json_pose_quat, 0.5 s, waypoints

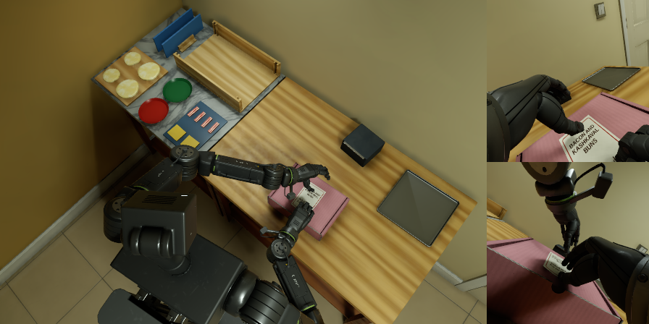R 446 -142 95, 65 9 -75, 75 -17 64, 11, tips 13 28 104, 17 52 105, 4 53 105, -10 53 102, -24 55 92. L 550 -162 129, 15 -51 -85, -84 38 -38, 56, tips 13 -5 104, 18 -74 105, 3 -73 105, -10 -74 103, -22 -72 92. Base. Camera 11 -268 1382, 34 28 -90, 51 -86 -7
{"right": {"position": [0.446, -0.142, 0.095], "rotation": [0.193, 0.704, 0.616, 0.295], "gripper": 0.011, "thumb": [0.013, 0.028, 0.104], "index": [0.017, 0.052, 0.105], "middle": [0.004, 0.053, 0.105], "ring": [-0.010, 0.053, 0.102], "little": [-0.024, 0.055, 0.092]}, "left": {"position": [0.550, -0.162, 0.129], "rotation": [0.068, 0.486, -0.829, 0.269], "gripper": 0.056, "thumb": [0.013, -0.005, 0.104], "index": [0.018, -0.074, 0.105], "middle": [0.003, -0.073, 0.105], "ring": [-0.010, -0.074, 0.103], "little": [-0.022, -0.072, 0.092]}, "base": [0.000, 0.000, 0.000]}

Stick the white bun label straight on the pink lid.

{"right": {"position": [0.446, -0.142, 0.087], "rotation": [0.190, 0.705, 0.616, 0.296], "gripper": 0.042, "thumb": [0.008, -0.001, 0.105], "middle": [0.004, 0.053, 0.106], "ring": [-0.010, 0.054, 0.102], "little": [-0.023, 0.055, 0.092]}, "left": {"position": [0.551, -0.164, 0.128], "rotation": [0.069, 0.486, -0.829, 0.268], "little": [-0.023, -0.075, 0.092]}}
